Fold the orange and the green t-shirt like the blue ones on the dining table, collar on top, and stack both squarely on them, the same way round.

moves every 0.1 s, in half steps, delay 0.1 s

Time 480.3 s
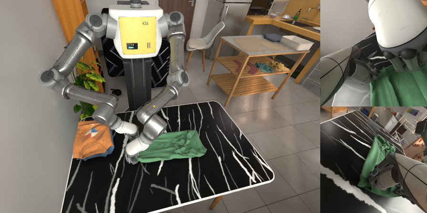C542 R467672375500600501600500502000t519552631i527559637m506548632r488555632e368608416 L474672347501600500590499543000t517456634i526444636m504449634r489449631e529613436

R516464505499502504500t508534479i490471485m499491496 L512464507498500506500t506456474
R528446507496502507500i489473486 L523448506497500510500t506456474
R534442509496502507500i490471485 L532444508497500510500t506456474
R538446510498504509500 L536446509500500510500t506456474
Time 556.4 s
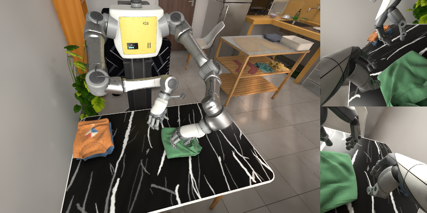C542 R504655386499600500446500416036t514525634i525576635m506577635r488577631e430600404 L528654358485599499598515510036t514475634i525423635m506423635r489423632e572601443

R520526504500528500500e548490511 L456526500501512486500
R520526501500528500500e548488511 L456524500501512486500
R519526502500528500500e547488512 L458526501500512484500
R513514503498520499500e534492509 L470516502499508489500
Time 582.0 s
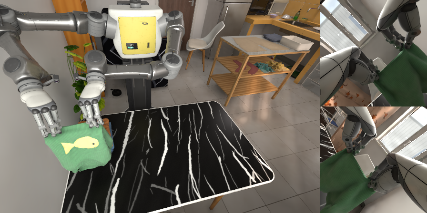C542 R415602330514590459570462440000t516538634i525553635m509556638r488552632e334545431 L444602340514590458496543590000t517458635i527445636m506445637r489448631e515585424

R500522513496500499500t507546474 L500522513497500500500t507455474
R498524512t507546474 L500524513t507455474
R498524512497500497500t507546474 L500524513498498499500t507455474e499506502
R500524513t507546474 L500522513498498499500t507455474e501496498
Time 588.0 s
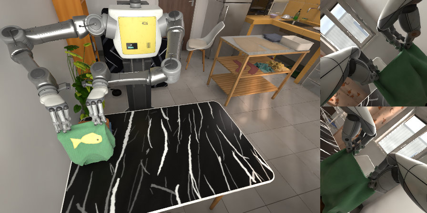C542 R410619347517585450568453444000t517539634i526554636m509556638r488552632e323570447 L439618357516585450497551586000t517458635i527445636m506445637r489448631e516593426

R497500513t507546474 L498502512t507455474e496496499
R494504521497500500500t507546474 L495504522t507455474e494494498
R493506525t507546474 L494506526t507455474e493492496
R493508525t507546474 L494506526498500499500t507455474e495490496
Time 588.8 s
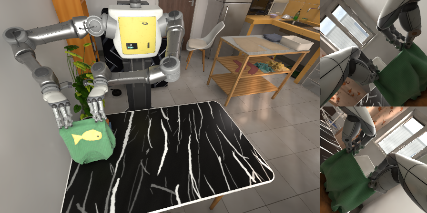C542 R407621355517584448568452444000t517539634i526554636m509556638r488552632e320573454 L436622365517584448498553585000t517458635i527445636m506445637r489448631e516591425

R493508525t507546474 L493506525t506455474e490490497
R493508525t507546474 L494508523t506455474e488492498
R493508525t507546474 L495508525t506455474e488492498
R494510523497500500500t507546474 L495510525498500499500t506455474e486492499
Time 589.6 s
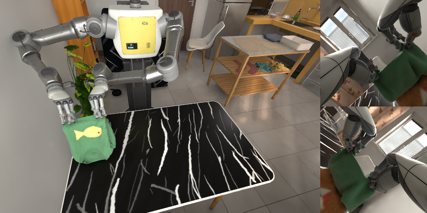C542 R404626364517583446567450445000t517539634i526554636m509556638r488552632e318580464 L433626374517583447498555584000t517458635i527445636m506445637r489448631e513590426

R495516522t507546474 L495516522t506455474e489514507
R495516522t507546474 L495516522498500499500t506455474
R495514522498498499500t507546474 L497516523t506455474
R495514522t507546474 L497514523t506455474
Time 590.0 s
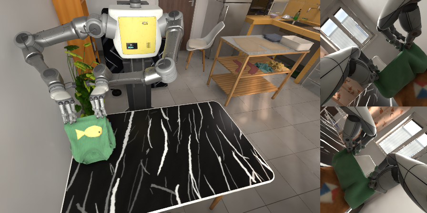C542 R403630368517583446567450445000t517539634i526554636m509556638r488552632e317583469 L432630378518583446498555584000t517458635i527445636m506445637r489448631e511594427

R494516521t507546474 L495514522t506455474
R495516519t507546474 L495514522t506455474
R496516520t507546475 L495516522t506455474
R495514522t507546475 L496516520498500499500t506455474
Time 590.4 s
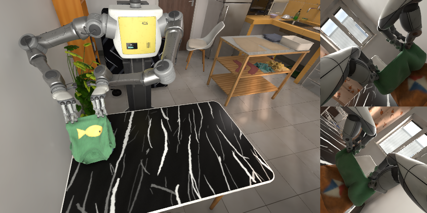C542 R401634373518582446567450446000t517539634i526554636m509556638r488552632e317588475 L430634382518582446498555584000t517458635i527445636m506445637r489448631e509597429

R495514522497500500500t507546474 L496514520t506455474
R495516522t507546474 L495514522t506455474
R494516521t507546475 L495516522499500502500t506455474e488508505
R495516519t507546475 L496516520t506455474
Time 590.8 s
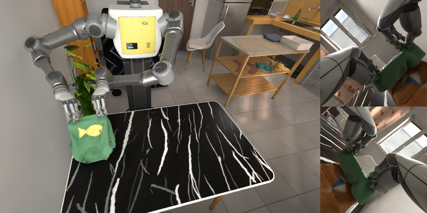C542 R400638377518582445567449446000t517539634i526554636m509556638r488552632e317592481 L429638387518582446498556583000t517458635i527445636m506445637r489448631e508600430

R496516520t507546474 L496516520498500499500t506455474
R495516522t507545474 L495516522t506455474
R494514521498500499500t507545474 L495514522t506455474
R494516521t507545474 L495514522t506455474
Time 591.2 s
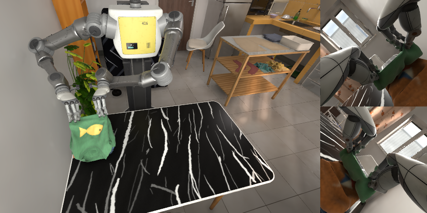C542 R398642381518581445567449447000t517539634i526554636m509556638r488552632e318596486 L428642391518581445498556583000t517458635i527445636m506445637r489448631e506602432

R496516520t507545475 L496516520t506455474
R496514520499500502500t507545475 L496516520t506455474
R497508513t507545475 L499508514t506455474
Rt507545474 Lt506455474
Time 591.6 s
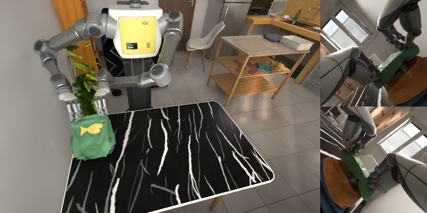C542 R397645385518581444567448447000t517539634i526554636m509556638r488552632e319600492 L426645394518581445498556583000t517458635i527445636m506445637r489448631e504605434

Rt507545475 Lt506455474
Rt507545475 L502500501t506455474
Rt507545475 Lt506455474
Rt507545475 L500498503497500500500t506455474
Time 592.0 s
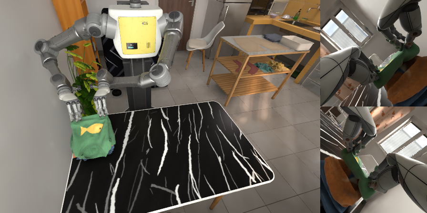C542 R397646385518581444567448447000t517539634i526554636m509556638r488552632e319601493 L426646394518581445498556583000t517458635i527445636m506445637r489448631e504605434

Rt507545475 Lt506455474
Rt507545474 L503498503500500500500t506455474
Rt507545474 L503498503t506455474
Rt507545475 Lt506455474
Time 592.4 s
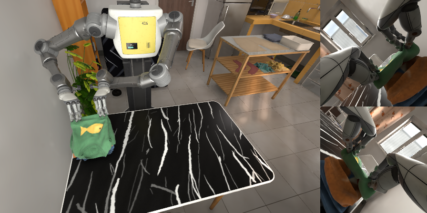C542 R397646385518581444567448447000t517539634i526554636m509556638r488552632e319601493 L426646394518581444498557582000t517458635i527445636m506445637r489448631e503606434

Rt506545475 Lt506455474
Rt507545475 Lt506455474
Rt507545475 Lt506455474
R501502506t507545475 L501500506t506455474
R500506510498500499500t507545474 L500506510t506455474
R498510512t507545474 L498510512497500500500t506455474e494520513
R498510512t507545475 L499510514t506455474e496526517
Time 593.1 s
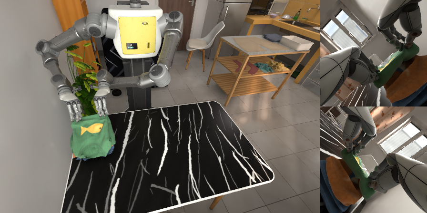C542 R397647386519581444567448447000t517539634i526554636m509556638r488552632e320602494 L426647395518581444498557582000t517458635i527445636m506445637r489448631e503606435

R498510512497500500500t506545475 L500510513t506455474e497524516
R498510512t507545474 L500512513498500499500t506455474e496522515
R498510512t507545474 L498512512t506455474e495522516
R498510512t506545475 L498512512497500500500t506455474e496522517
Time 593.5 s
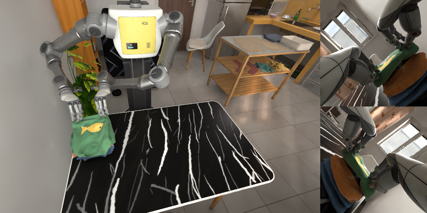C542 R396649388519580443567447447000t517539634i526554636m509556638r488552632e322606499 L425650398519580443499558581000t517458635i527445636m506445637r489448631e503611438

R498512512498500499500t506545475 L500512513t506455474e496522517
R497512513t506545475 L499510514t506455474e496522517
R497510513t507545474 L497510513498500499500t506455474e496522517
R498510512497500500500t506545474 L498510512t506455474e495520516
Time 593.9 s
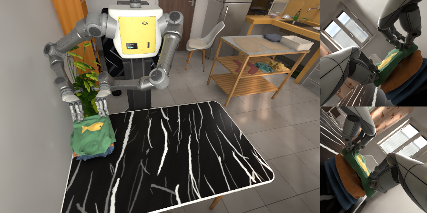C542 R396652390519580443566446448000t517539634i526554636m509556638r488552632e324609503 L425652400519580442499559581000t517458635i527445636m506445637r489448631e502616442

R498512512t506545475 L498512512497500500500t506455474e496520517
R497510513t506545475 L500512513t506455474e496520517
R500506510t506545475 L500508510t506455474e496516515
R501502506t506545474 L501502506t506455474
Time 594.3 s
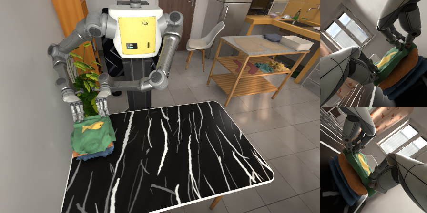C542 R395655392519579442566446448000t517539634i526554636m509556638r488552632e326612507 L424655402519579441499560580000t517458635i527445636m506445637r489448631e502621445

Rt506545474 Lt506455474
Rt506545475 Lt506455474
Rt506545475 Lt506455474
Rt506545475 Lt506455474
Rt506545474 Lt506455474
R503496503t506545474 L506498502t506455474
Rt506545475 Lt506455474
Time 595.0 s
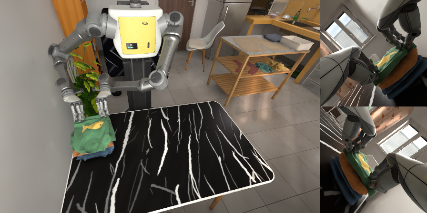C542 R395655393519579442566446448000t517539634i526554636m509556638r488552632e327612507 L424655402519579441499560580000t517458635i527445636m506445637r489448631e502622446

Rt506545475 Lt506455474
R502498501t506545475 Lt506455474
Rt506545475 Lt506455474
Rt506545475 Lt506455474
Rt506544476m496481489 Lt506456474
Rt504532485i495485492m497490492r500506500 Lt503470485i494517492m499508494r500494501
Rt500508497i499504499m499508499r500511500 Lt500494496i498498498m500493497r500485501
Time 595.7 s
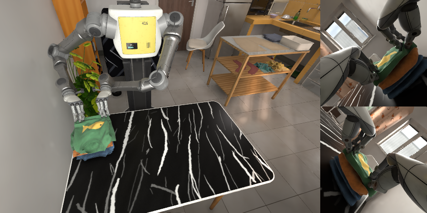C542 R395655393519579442566446448000t517539634i526554636m509556638r488552632e326612507 L425655402519579441499560580000t517458635i527445636m506445637r489448631e502622446

Rt499492500i498515500m499512498r500522502 Lt498511500i499486500m500487498r500482500
Rt498488500i496519500m499513498r500515500 Lt498514500i496484499m501484499
Rt498487501i498515499m499509498 Lt497515501i497486499m501488500r500493499
Rt499495500i499505500m500503499 Lt499505500i499495499m500495500r500497500
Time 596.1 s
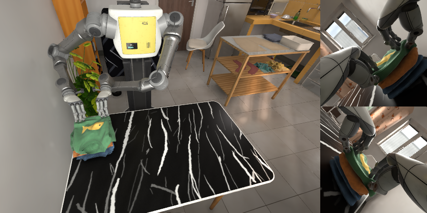C542 R395655393519579442566446448018t516534634i526568635m507569636r488571633e326612507 L425655402519579441499560580017t516466634i526433636m506432635r489430631e502622446

Ri500499500 Li500500501m500500501
Rt500501500 Lt501495500i501499501m500500501r500501500
R502498501498500499500 Lt501488498i500502499m500501499r500503500
Lt502482496i499507498m500504498r500503500
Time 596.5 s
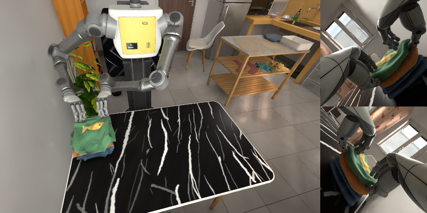C542 R395655393519579442566446448027t515529634i525572635m507572635r488572632e326612507 L425655402519579441499560580025t515469634i525427636m507427636r489428631e502622446

Lt501487497
Lt500496499i500502500m500502500r500502500
Lt499503501r500502500
Lt498504502i500499501r500502500
Lt499504502i500498501r500502500
Lt499503501m500500501r500502500
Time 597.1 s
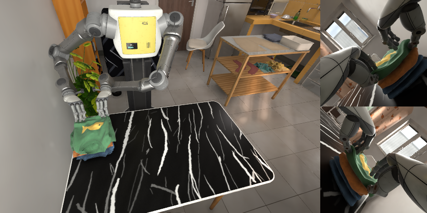C542 R395655393520578441566445449026t515530634i525572635m507572635r488572632e327613507 L425655402519579441499560580012t517459633i524431635m507431634r489433631e502622446

Lm500501501r500502500
hold
Lt500501501
hold
R501496506 L501496506t500501500r500501500
R498492512 L498492512i500501500
R495490516500498503500 L495488516e493510512
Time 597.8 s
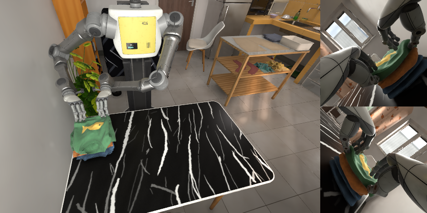C542 R395655393520579441566445449026t515530634i525572635m507572635r488572632e327613508 L424655403519579441499560580015t516463634i524430635m507432635r489435631e502622446

R494488521 L494488521503500500500
R494488521503500503500 L494486521
R496484517 L495484516502500501500t499505501i501499500m500499500r500494500
R497482513504500501500 L497482513502500501500t499508500i501497500m500497500r500492500
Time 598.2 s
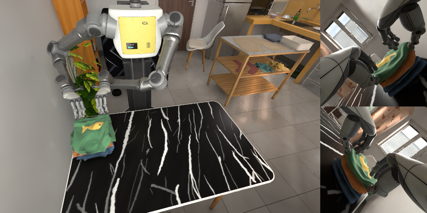C542 R394653397519580442567447448026t515530634i525572635m507572635r488572632e325609510 L423653407519579442499559581015t516463634i524431635m507432635r489436631e501623448

R498480509504500501500 L498480512504500501500t499506500
R498478509504500501500 L498476509504500501500
R499476507504500501500 L499476507504500501500
R499474507503500503500 L499476507504500501500
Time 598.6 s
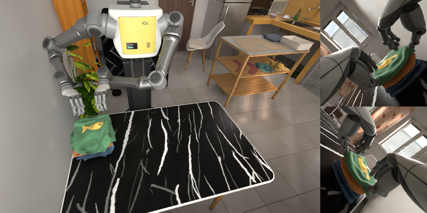C542 R393649399518582445567449446026t515530634i525572635m507572635r488572632e321602510 L422648408518581445498556583025t515470634i525428635m507429635r489428631e500623448

R499474507505500504500 L499476507506500502500
R499476507506500502500 L499476507
R499476507504500501500 L499476507503500503500e495490493
R501478506504500501500 L499478507503500503500
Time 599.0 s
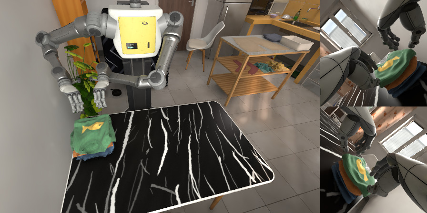C542 R392644400517584448568452445026t515530634i525572635m507572635r488572632e317593506 L422644410517584448498553585025t515470634i525428635m507429635r489428631e500622447

R502486504 L501486506
hold
hold
R503496500 L503494500502500501500
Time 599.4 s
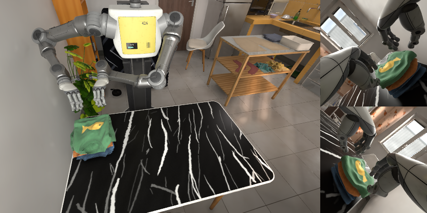C542 R392642400516585450568454444026t515530634i525572635m507572635r488572632e315588505 L421642410516584449497552585025t515470634i525428635m507429635r489428631e499621447

R507484482505502497500 L510484485505500504500
R509472464512502492500 L518474468506500508500e523478475
R511468452516502490500 L522468461510500510500e530464463
R514468452517502488500 L524468461510502510500e533460460
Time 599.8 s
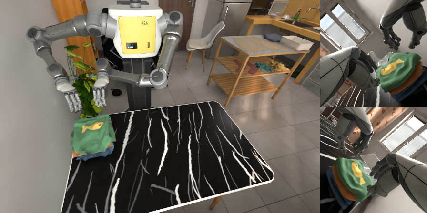C542 R393639397519586453566454441026t515530634i525572635m507572635r488572632e314584498 L423639407514586452496549587025t515470634i525428635m507429635r489428631e502619444

R514466455517504488500 L522466464508502512500e532458461
R511466455516504490500 L522466464508500512500e530456463
R512468453514504493500 L520468462509500508500e529452464
R515470453513504497500 L523470459512500505500e529450467
